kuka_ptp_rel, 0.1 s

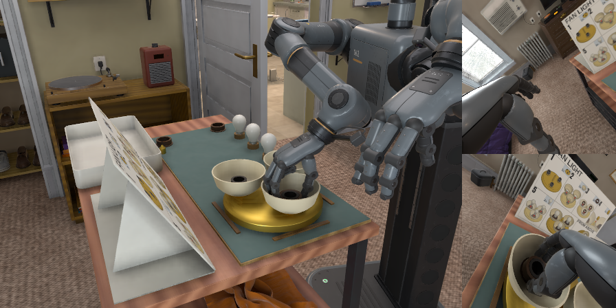R joints 107 -3 -91 90 63 -85 120, 414 284 81, 5 0 -100, 100 0 5, 44, tips 16 17 124, 26 77 125, 6 76 125, -14 43 56. L joints -23 66 64 121 74 -100 21, 352 572 277, 0 0 -100, -94 -35 1, 96, tips 17 13 122, 29 -106 123, 6 -107 125, -18 -107 121. Torso joints 579. Camera 630 1012 518, -11 -90 -41, -99 13 -3

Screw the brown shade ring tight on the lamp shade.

R: PTP_REL {A1 -0.18, A2 0.07, A3 -0.24, A4 0.17, A5 -0.26, A6 0.28, A7 -0.02}
R: GRIP(29.1)
R: SET_thumb({thumb_x -1.3, thumb_y -8.7, thumb_z 2.0})
R: SET_index({index_x 0.5, index_y 4.3, index_z 0.8})
R: SET_middle({middle_x 0.0, middle_y 4.0, middle_z 1.3})
